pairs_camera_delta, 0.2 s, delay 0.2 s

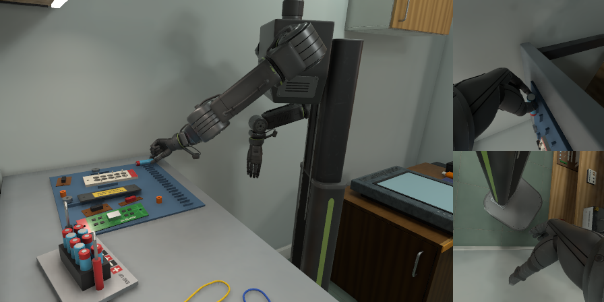R 133 69 1363, -1 57 82, -8 82 -57, 81, tips 13 -10 103, 18 89 104, 3 90 105, -11 90 102, -24 88 86. L -286 36 1176, -71 66 -26, 54 27 -79, 5, tips 13 -28 104, 13 -54 105, 6 -37 59, -8 -34 53, -17 -33 48. Base. Camera 1285, 3 -95 -31

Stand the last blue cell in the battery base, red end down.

R: thumb thumb_x=+0 thumb_y=+0 thumb_z=+0 | L: position x=+3 y=-36 z=-53 rotation rx=+3.6 ry=-1.8 rz=-5.8 grip=-5 thumb thumb_x=+1 thumb_y=-13 thumb_z=-4 index index_x=+2 index_y=+13 index_z=-4 middle middle_x=+0 middle_y=+0 middle_z=-3 ring ring_x=+0 ring_y=+0 ring_z=-2 little little_x=+0 little_y=+0 little_z=-2 | base forward=+0 left=+0 turn_left=+0.0
